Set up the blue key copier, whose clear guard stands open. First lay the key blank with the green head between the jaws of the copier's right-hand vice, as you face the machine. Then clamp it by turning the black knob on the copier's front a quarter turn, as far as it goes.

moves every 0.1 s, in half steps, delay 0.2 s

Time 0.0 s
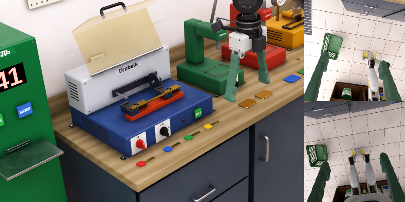C528 R627654605500600501576500565124e690573640 L548658545500600500576500566124e567567474

hold
R500504500 L500504500
R500514500e497514504 L500514500e499512503
R500528500e497528506 L500528500e499524503
R498540501499500498500e495540507 L500540500499500498500e499534503
R498546501e495544507 L498546501e496540502
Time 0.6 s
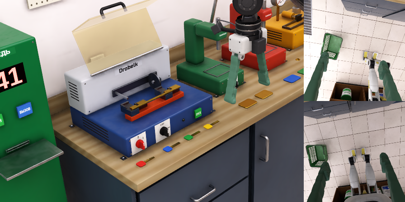C528 R627657605500600501576500565124e690574640 L548660545500600500576500566124e567568474

R500552500e494548510 L498552501e494544501
R500546500e496544509 L500548500e496542500
R500540500e498540508 L500540500e497540499
R500540500e498540508 L500538500e497540499
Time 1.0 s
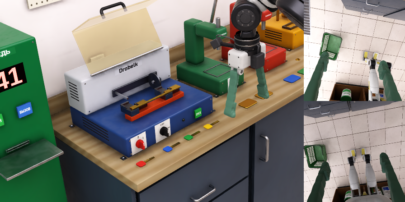C528 R627667605500600500576500565124e689584642 L548670545501600499576500565124e566576474

R500542500e498540508 L500542500e496540500
R500538500e498538505 L500540500e497538499
R500538500e497538506 L500538500e497540499
R500540500e497540506 L500540500e497540499
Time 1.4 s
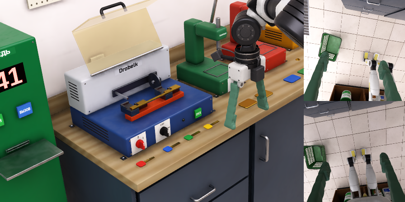C528 R627676605500600500576500565124e688593644 L548679545501600499576500566124e565585474

R500542500e498542508 L500540500e497540499
R500540500e498540508 L500540500e497540499
R500540500e497540506 L500540500e497540499
R500542500e495542507 L500542500e497542499
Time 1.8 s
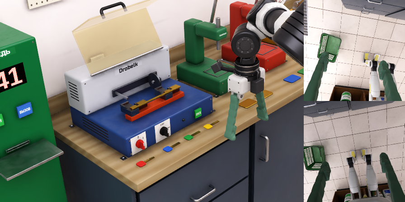C528 R627685605500600500576500565124e687601645 L548688545501600500576500565124e565593474

R500542500e496544509 L500544500e496542497
R500540500e497540506 L500540500e496540497
R500532500e498534505 L500532500501500502500e501536497
R500520500501500502500e501526502 L502520499e505528497
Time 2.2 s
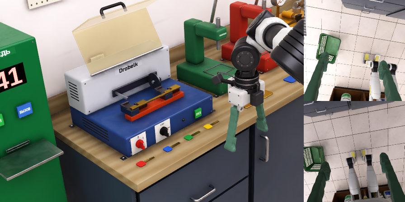C528 R627693605500600500576500565124e686610647 L548697545501600500576500565124e564602474

hold
R502500499
hold
hold
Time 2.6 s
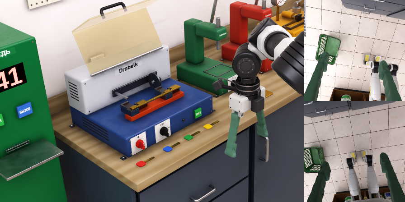C528 R627697605499600501576500565124e686615647 L548700545500600500576500565124e564608473

hold
R500502500 L492502507510500501494
L485502515522502504487
L478504519531502506500
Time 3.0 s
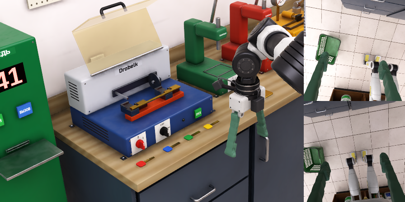C528 R627697605499600501576500565124e686615647 L548700545500600501576500565124e564608473

L475506521535500506490
L474504523538500507500
L477502524541500508493
L477502524540500506500
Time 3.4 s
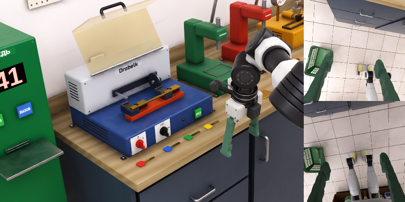C528 R627697605499600501576500565124e686615647 L543701549496597524576488564104e561617460

L478504523538500507493
L478504523535498506500
L480502522535498506493
L482504521531498506500
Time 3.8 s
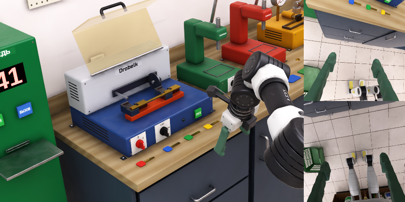C528 R627697605499600501576500565124e686615647 L539701554491586550577474558090e556639444

L485504519525500505500
L485502519522500504500
L486502524525500505492e485642522
L483504527529500507500e501642518
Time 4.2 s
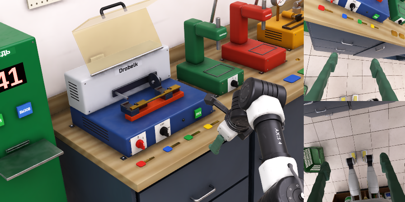C528 R627697605499600501576500565124e686615647 L535702559489573567578465552084e551669439

L479508529533500507491e519630510
L475508534536500508500e534616500
L473510542535502510486e536610508
L469514556535506515500e535610522
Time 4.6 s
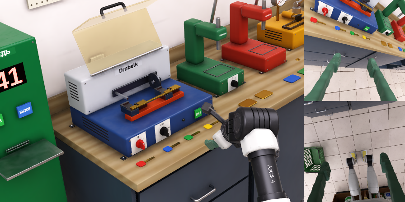C528 R627697605499600501576500565124e686615647 L531703565486555582580457542067e550698443

L468518572532510517487e524594537
L469526585518514520500e496552548
L470528591506516524500
L477528579495516521500
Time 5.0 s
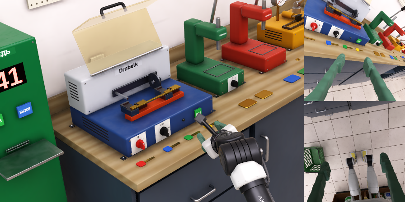C528 R627697605499600501576500565124e686615647 L524706578487534593586458527047e557719447

L482526564487514518500
L486522558484514518500
L487522555482512517500e461482571
L487522552481512515500e465488583
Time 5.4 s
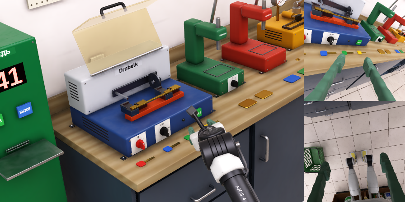C528 R627697605499600501576500565124e686615647 L520712594493537593594472518047e549718459

L489522551479512516500e467484586
L489524556476512518500
L488526559474512519500
L487528564472514520500
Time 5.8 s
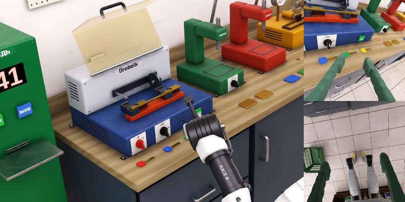C528 R627697605499600501576500565124e686615647 L517717605497549587598486512047e541715476

L488528566472516520500e477450601
L490526565474514519500e480438588
L488524559478512519500e484434572
L490520549481510515500e491442559
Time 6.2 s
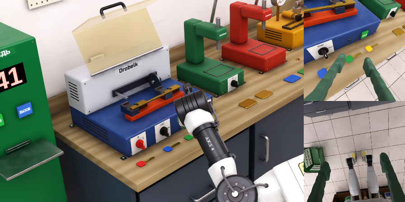C528 R627697605499600501576500565124e686615647 L514723619498565576600501501047e535707497

L491516539486508512500e495454550
L495510521e498478526
hold
L499500498
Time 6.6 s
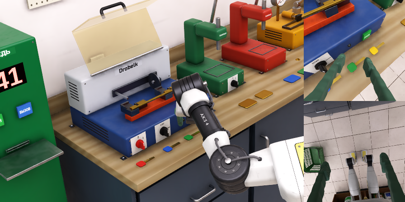C528 R627697605499600501576500565124e686615647 L513727629497573568599511493047e533695511

hold
L501504502497500499500
L497520504493500495500e500484516
L494534506488502491500e500472525
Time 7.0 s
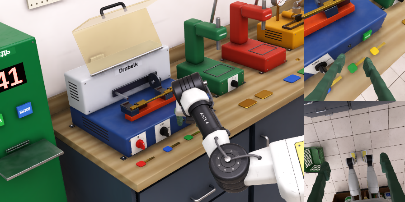C528 R627697605499600501576500565124e686615647 L512727629497573568599511493047e533694512

L493540504486504487500e501468531
L495540503486502487500e503472535
L496538502489500492500e504488525
L496534502e503502514
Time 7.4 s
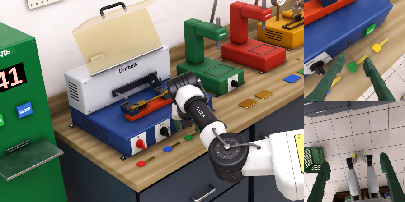C528 R627697605499600501576500565124e686615647 L511734630504579561600503491047e533690516

L498530501
L498522501
L500514500500500500500
L500514500498500501492
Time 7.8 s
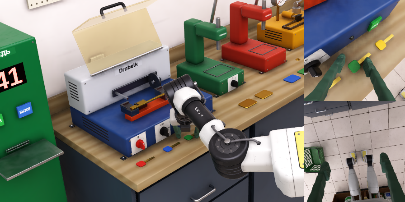C528 R627697605499600501576500565124e686615647 L511740630505581559600500491047e534689520

hold
hold
L496514500500500500500
L496514500500500500490
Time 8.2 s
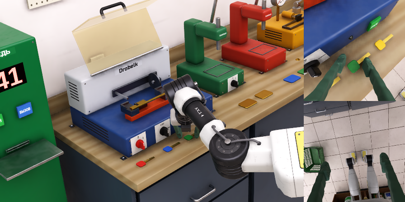C528 R627697605499600501576500565124e686615647 L511740630506581559600500490040e534689520

hold
hold
hold
L502512499497500499497
hold
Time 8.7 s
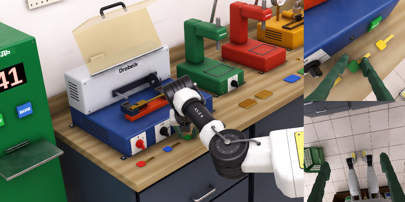C528 R627697605499600501576500565124e686615647 L511740630506580559600500490032e534689520

hold
L501494502
L501470502500500500500
L499436507502500504500e496454500
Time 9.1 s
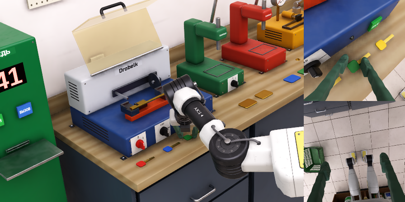C528 R627697605499600501576500565124e686615647 L511740630506581559600500490031e534689520

L498412505502498508500e494434497
L500396509501498511500e497418499
L499394512501498511500e501404502
L491396525502500508500e511396517
